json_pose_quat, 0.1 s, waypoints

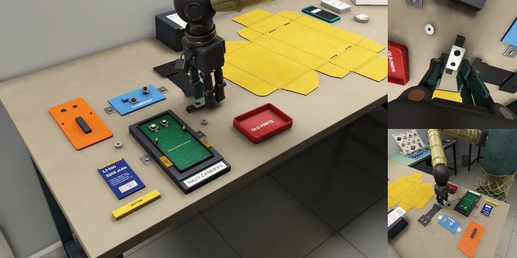R 835 -62 28, 2 -17 -98, 99 13 0, 32. Base. Camera 205 328 536, 67 -37 -64, -48 -88 1
{"arm": {"position": [0.835, -0.062, 0.028], "rotation": [0.066, 0.659, 0.747, -0.058], "gripper": 0.032}, "base": [0.000, 0.000, 0.000]}

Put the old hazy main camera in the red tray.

{"arm": {"position": [0.835, -0.062, 0.032], "rotation": [0.065, 0.660, 0.747, -0.059]}}
